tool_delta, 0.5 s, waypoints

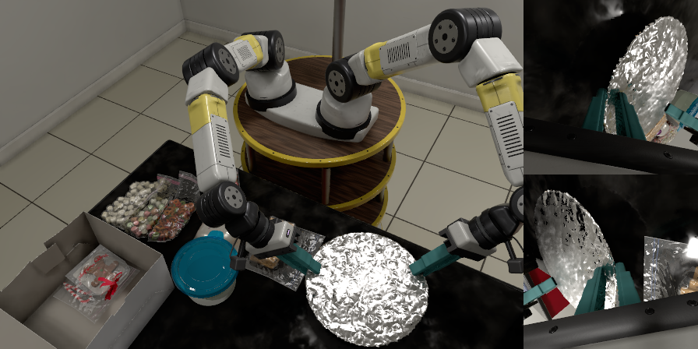R 37 844 507, 65 76 -11, -71 65 27, 17. L 269 845 493, -66 75 -4, -74 -65 -19, 16. Camera 908, -6 73 68, 100 8 0

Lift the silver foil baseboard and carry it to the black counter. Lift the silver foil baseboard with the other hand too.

R512515540500498499496 L511467525500501497497
